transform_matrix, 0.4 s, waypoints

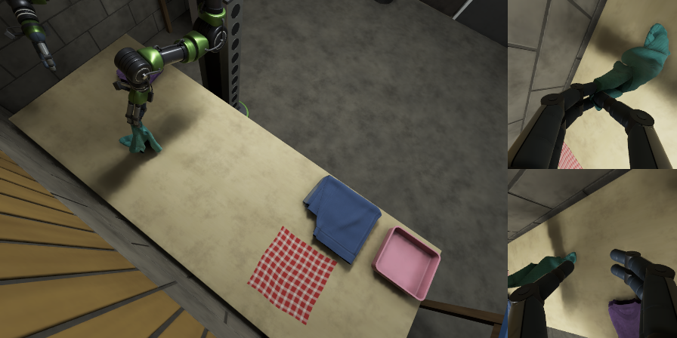R 596 -228 290, 37 35 -86, -14 -89 -42, 50, tips 0 -34 145, 12 32 147, -12 33 146. L 570 214 306, 60 6 -79, -73 -37 -58, 0, tips 0 10 144, 12 -2 146, -12 -2 147. Base. Camera 725 783 1113, -33 -15 -93, -60 79 8
right matrix: 0.920 -0.143 0.366 0.596 -0.278 -0.894 0.351 -0.228 0.278 -0.424 -0.862 0.290; gripper: 0.050; thumb: 0.000 -0.034 0.145; index: 0.012 0.032 0.147; middle: -0.012 0.033 0.146
left matrix: 0.331 -0.725 0.603 0.570 -0.927 -0.370 0.064 0.214 0.177 -0.580 -0.795 0.306; gripper: 0.000; thumb: 0.000 0.010 0.144; index: 0.012 -0.002 0.146; middle: -0.012 -0.002 0.147
base: 0.000 0.000 0.000

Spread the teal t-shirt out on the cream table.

right matrix: 0.920 -0.143 0.366 0.596 -0.278 -0.894 0.351 -0.228 0.277 -0.424 -0.862 0.296; thumb: 0.000 -0.035 0.146; index: 0.012 0.033 0.147
left matrix: 0.331 -0.725 0.604 0.569 -0.927 -0.370 0.064 0.214 0.177 -0.581 -0.795 0.313; thumb: 0.000 -0.013 0.132; index: 0.012 0.016 0.136; middle: -0.012 0.017 0.136
